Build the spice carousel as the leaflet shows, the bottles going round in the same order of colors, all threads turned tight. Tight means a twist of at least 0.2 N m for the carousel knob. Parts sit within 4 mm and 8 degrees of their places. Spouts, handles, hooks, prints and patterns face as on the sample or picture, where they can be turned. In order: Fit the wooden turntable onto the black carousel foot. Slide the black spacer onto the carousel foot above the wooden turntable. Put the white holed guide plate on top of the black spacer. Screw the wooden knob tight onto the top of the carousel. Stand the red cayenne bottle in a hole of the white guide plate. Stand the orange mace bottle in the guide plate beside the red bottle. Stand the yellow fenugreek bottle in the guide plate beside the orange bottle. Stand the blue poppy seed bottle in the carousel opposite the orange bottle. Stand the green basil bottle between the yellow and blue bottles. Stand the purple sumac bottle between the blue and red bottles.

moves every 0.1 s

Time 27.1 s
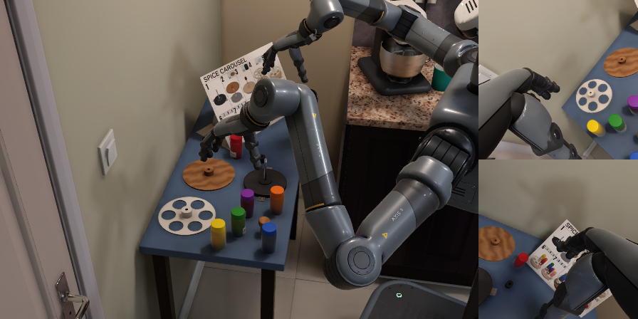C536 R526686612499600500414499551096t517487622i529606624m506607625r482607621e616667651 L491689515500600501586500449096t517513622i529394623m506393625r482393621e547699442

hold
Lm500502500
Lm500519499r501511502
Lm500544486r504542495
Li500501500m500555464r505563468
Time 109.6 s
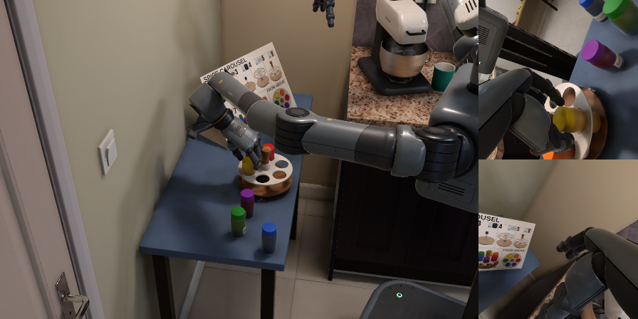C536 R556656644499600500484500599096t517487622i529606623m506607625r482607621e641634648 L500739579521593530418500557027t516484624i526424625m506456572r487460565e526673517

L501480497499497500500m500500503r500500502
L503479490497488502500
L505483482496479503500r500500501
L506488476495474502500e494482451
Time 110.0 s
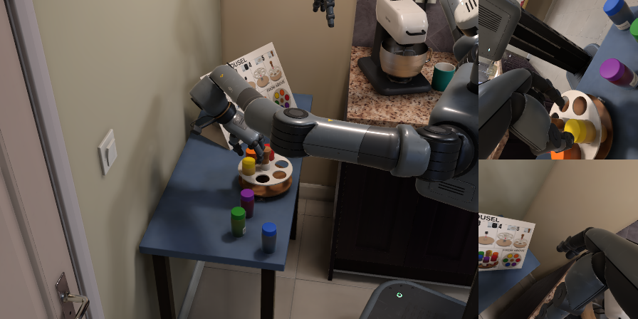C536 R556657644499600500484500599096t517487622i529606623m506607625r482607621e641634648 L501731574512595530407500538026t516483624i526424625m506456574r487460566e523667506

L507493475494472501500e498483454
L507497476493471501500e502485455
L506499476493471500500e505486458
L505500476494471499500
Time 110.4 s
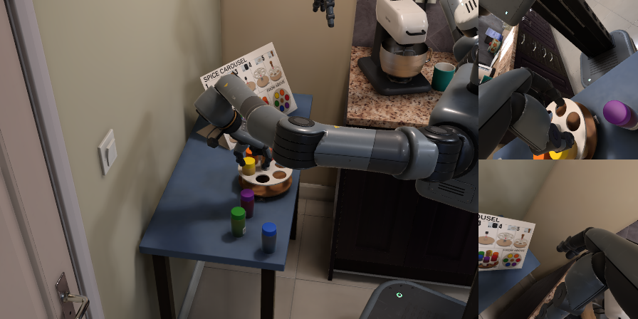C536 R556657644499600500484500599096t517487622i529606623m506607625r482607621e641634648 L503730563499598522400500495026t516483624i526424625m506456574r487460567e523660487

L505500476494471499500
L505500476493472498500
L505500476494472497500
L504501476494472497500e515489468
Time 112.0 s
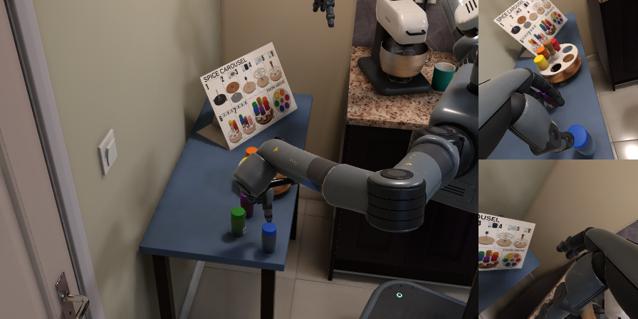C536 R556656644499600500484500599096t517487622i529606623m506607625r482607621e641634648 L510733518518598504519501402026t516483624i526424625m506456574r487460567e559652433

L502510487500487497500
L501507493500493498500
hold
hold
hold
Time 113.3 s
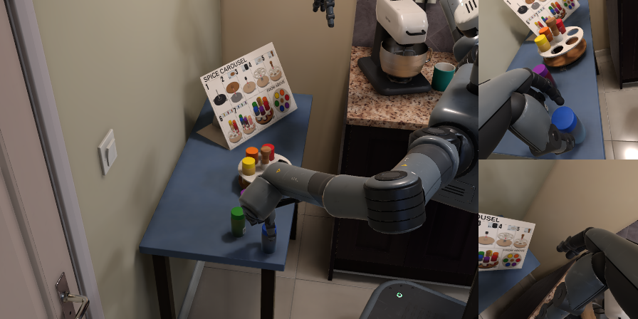C536 R556656644499600500484500599096t517487622i529606623m506607625r482607621e641634648 L510745516519598506529500404030t516485624i526422625m506456574r487460567e559653433

hold
Lt500494500i499505500
hold
Li499506500
Lt500496500i499506500
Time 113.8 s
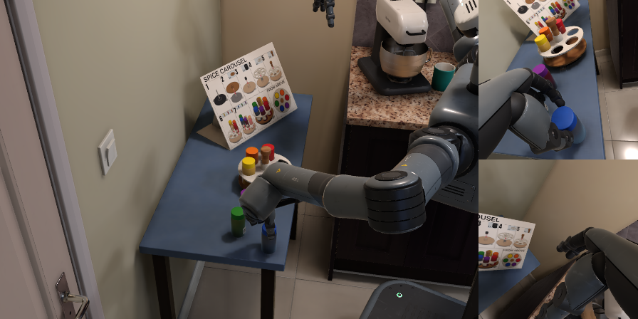C536 R556657644499600500484500599096t517487622i529606623m506607625r482607621e641634648 L510745516519598506529500404022t516480624i526428625m506456574r487460567e559653433

Lt500496500i499506500
Lt500496500i499506500
Lt501496499i500505498
Lt501489497i499512496m500500498r500500498
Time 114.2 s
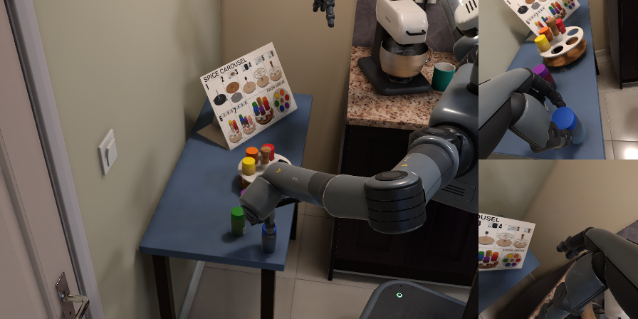C536 R556657644499600500484500599096t517487622i529606623m506607625r482607621e641634648 L510744516519598506529500404018t516479624i525432625m506456574r487460567e559653433

Lt502481495i499518494m500500497r500500497
Lt502480495m500500497r500500497
L501496504500503500500i498519494m500500497r500500497
L502490509500507500500t504481496m500500497r500500497
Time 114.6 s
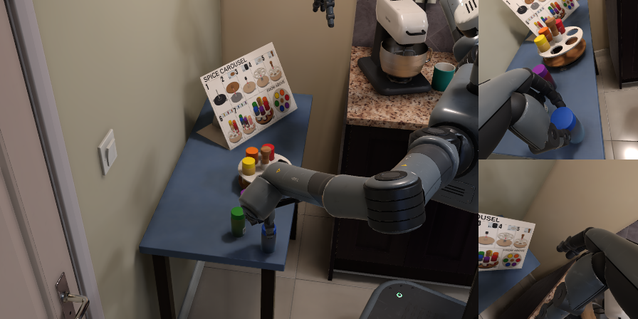C536 R556656644499600500484500599096t517487622i529606623m506607625r482607621e641634648 L511744516519598506528500404016t514477623i525433625m506456571r487460563e558653433

L502485518500513500500t505481496m500500497r500500497
L503482528500521500500m500500497r500500497
L505482534500526500500
L505483538500529499500m500500497r500499497e465495531
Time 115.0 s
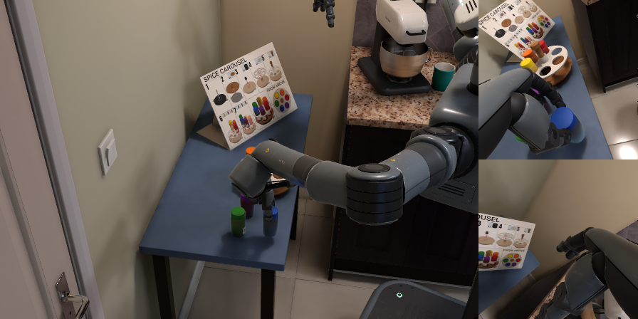C536 R556656644499600500484500599096t517487622i529606623m506607625r482607621e641634648 L512737527520598500500500400016t515477623i525433625m506456567r487460559e549653440

L506484538500530499500e464495537
L506485538500529500500m500500497e467496540
L507486537500529500500t505481495m500499498r500499499
L507486537501529500500
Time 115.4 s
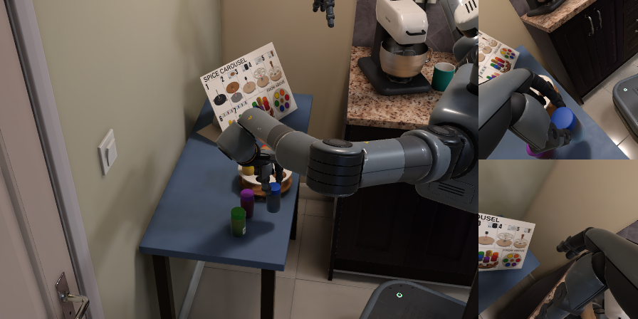C536 R556657644499600500484500599096t517487622i529606623m506607625r482607621e641635648 L515731544519598492457500410016t515477623i525433625m506456564r487459557e535652457

L507487537501529500500
L508487538500529500500
L508487537500529500500e482502554
L508488537500530500500e487502556
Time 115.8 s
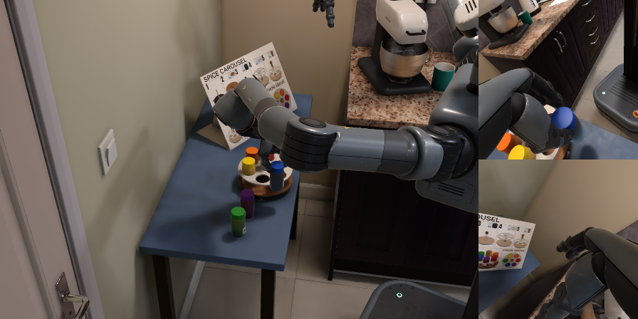C536 R556657644499600500484500599096t517487622i529606623m506607625r482607621e641634648 L518726558514598486426501433016t515477623i525433625m506455563r487458557e526653479

L507490537500529500500e491505556
L507494536500528500500e496507555
L507501530500524500500
L505508520500516501500
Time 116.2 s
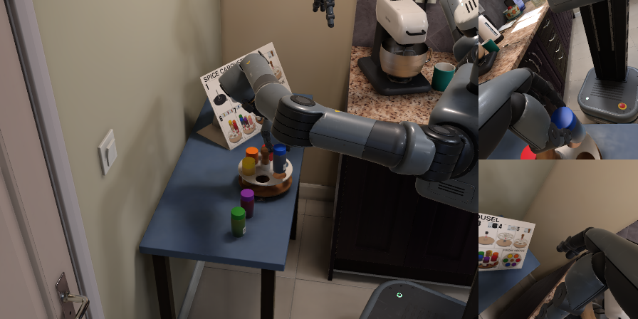C536 R556657644499600500484500599096t517487622i529606623m506607625r482607621e641634648 L522724575507598481403502474016t515477623i525433625m506455563r487458557e524656502

L502509510500509501500
L501504503
hold
hold
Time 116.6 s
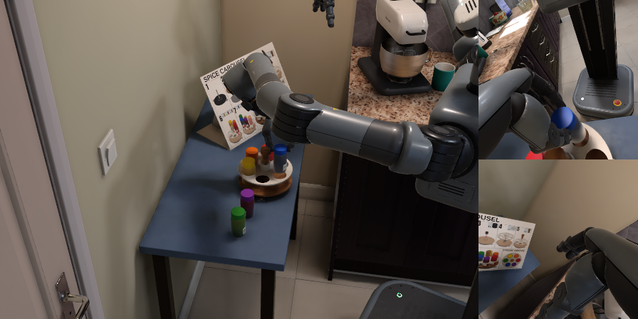C536 R556657644499600500484500599096t517487622i529606623m506607625r482607621e641634648 L522726577505598481402501482016t515477623i525433625m506455563r487458557e524658507

hold
L500505500500500501500
L500511499
L500517499500500501500
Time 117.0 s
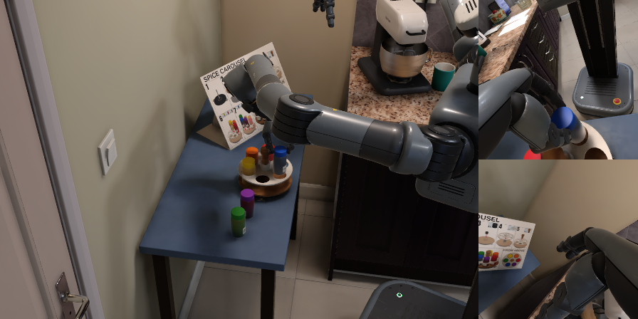C536 R556657644499600500484500599096t517487622i529606623m506607625r482607621e641634648 L522728577504598481402500482016t515477623i525433625m506455563r487458557e524659507

L500521499
L500521500e499508504
L500519500e500506504
L501514500
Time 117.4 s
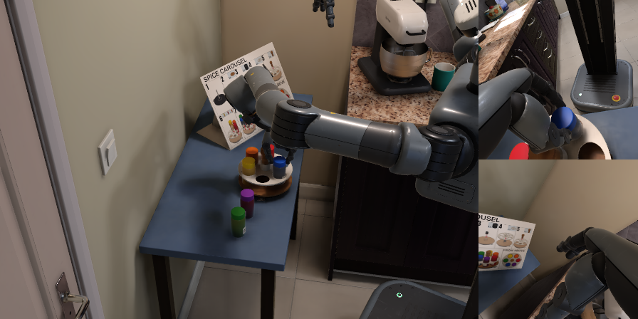C536 R556657644499600500484500599096t517487622i529606623m506607625r482607621e641634648 L522737577503598481402500482016t515477623i525433625m506455563r487458557e524663508

L501509499
L501504500
hold
hold
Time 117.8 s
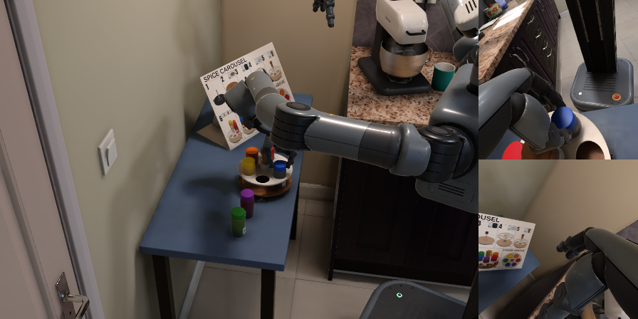C536 R556657644499600500484500599096t517487622i529606623m506607625r482607621e641635648 L522740577503598481402499482016t516477623i525433625m506455563r487458557e524664508

hold
Lt503490498i499510497
Lt500499500i500501500
Lt500501500i500499500
Lt500501500i500499500
Lt500501500i500498500
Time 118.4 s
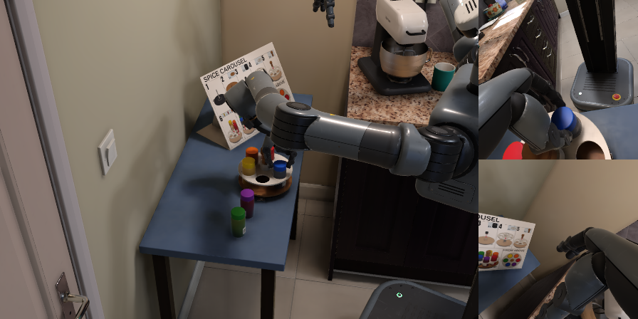C536 R556657644499600500484500599096t517487622i529606623m506607625r482607621e641635648 L522740577503598481402499482020t515480623i526430625m506455563r487458557e524664508

Lt500502500i500498500
Lt501505500i501494500m500501504r500501504
Lm500500506r500502506
Lt501502500m500500506r500502506
Lm500500506r500500505
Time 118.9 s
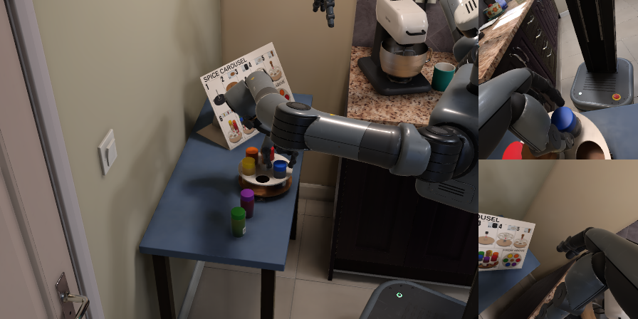C536 R556657644499600500484500599096t517487622i529606623m506607625r482607621e641635648 L522740577503598481402499482027t516484623i526425625m506455568r487460561e524664508

L499495499m500501505r500500504
L498485497501500500500m500501504
L494476490504500500500
L488473479507501501500r500500501e499484470
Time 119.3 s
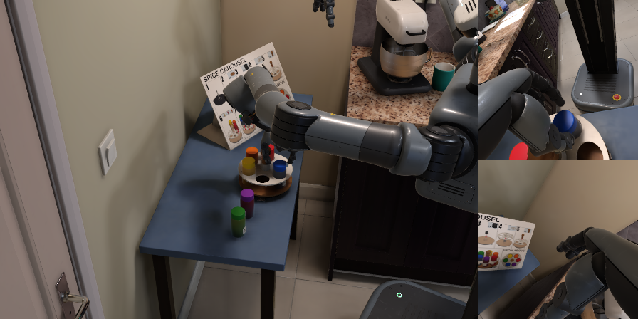C536 R556657644499600500484500599096t517487622i529606623m506607625r482607621e641635648 L521734575503599483402500482026t516483623i526424625m506456574r487460566e523662504

L482478468511501502500e500484458
L478488462513501502500e502491451
L475498459514501502500e504499450
L475505458514502502500e507503453
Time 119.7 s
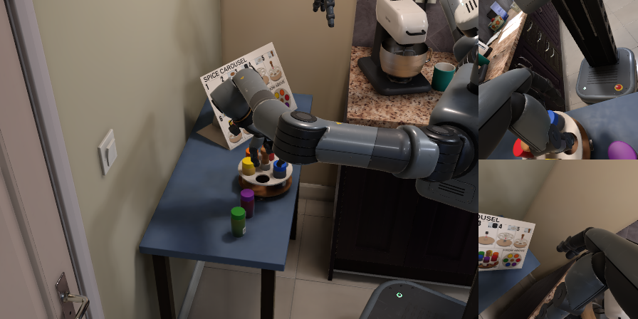C536 R556656644499600500484500599096t517487622i529606623m506607625r482607621e641634648 L513728563500600499401500483026t516483623i526424625m506457575r487460567e524657484

L475508459514502502500e510504456
L475509459515502501500e511505461
L476509459514501501500e512505465
L476510461513501502500e511504472
